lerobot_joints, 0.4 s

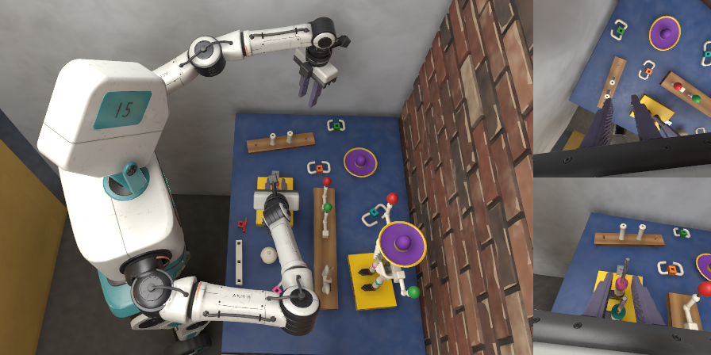R joints 88 31 -116 109 -128 23 35, 460 50 110, 28 66 -70, 92 -39 0, 34. L joints 104 10 -104 28 109 -101 35, 618 198 296, -8 -2 -100, 29 -96 0, 34. Torso joints 393. Base. Camera 177 -539 1474, 17 41 -90, 93 -37 1
{"right_j1.pos": 87.8, "right_j2.pos": 30.8, "right_j3.pos": -115.6, "right_j4.pos": 108.9, "right_j5.pos": -128.0, "right_j6.pos": 22.7, "right_j7.pos": 34.9, "right_grip.pos": 27, "left_j1.pos": 104.4, "left_j2.pos": 9.9, "left_j3.pos": -103.8, "left_j4.pos": 28.1, "left_j5.pos": 109.3, "left_j6.pos": -101.4, "left_j7.pos": 34.8, "left_grip.pos": 27, "t1.pos": 393.2, "forward.pos": 0.0, "left.pos": 0.0, "turn_left.pos": 0.0}

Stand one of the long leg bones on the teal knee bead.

{"right_j1.pos": 89.0, "right_j2.pos": 30.8, "right_j3.pos": -115.6, "right_j4.pos": 109.3, "right_j5.pos": -126.8, "right_j6.pos": 23.0, "right_j7.pos": 34.6, "right_grip.pos": 27, "left_j1.pos": 105.2, "left_j2.pos": 11.1, "left_j3.pos": -103.5, "left_j4.pos": 30.2, "left_j5.pos": 109.4, "left_j6.pos": -101.6, "left_j7.pos": 35.8, "left_grip.pos": 27, "t1.pos": 393.3, "forward.pos": 0.0, "left.pos": 0.0, "turn_left.pos": 0.0}
